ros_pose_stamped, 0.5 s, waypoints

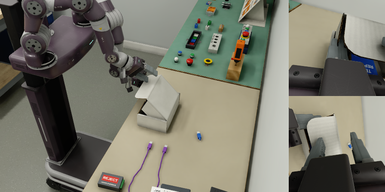R 480 25 205, 67 39 -63, 68 -1 73, 57. L 496 86 114, 98 4 -17, 5 -100 4, 2. Base. Camera 855 -1011 1059, -27 70 -66, 93 36 0
right_pose: {position: {x: 0.4803, y: 0.0253, z: 0.2045}, orientation: {x: 0.582, y: 0.689, z: 0.406, w: 0.147}}
right_gripper: {position: 0.0572}
left_pose: {position: {x: 0.4963, y: 0.0862, z: 0.1143}, orientation: {x: -0.765, y: -0.032, z: -0.643, w: 0.000}}
left_gripper: {position: 0.0018}
base: {forward: 0.0000, left: 0.0000, turn_left: 0.000}

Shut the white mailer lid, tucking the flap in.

right_pose: {position: {x: 0.4797, y: 0.0245, z: 0.2027}, orientation: {x: 0.584, y: 0.689, z: 0.403, w: 0.144}}
right_gripper: {position: 0.0578}
left_pose: {position: {x: 0.4969, y: 0.0860, z: 0.1141}, orientation: {x: -0.766, y: -0.032, z: -0.642, w: 0.000}}
left_gripper: {position: 0.0217}
base: {forward: 0.0001, left: -0.0001, turn_left: 0.000}
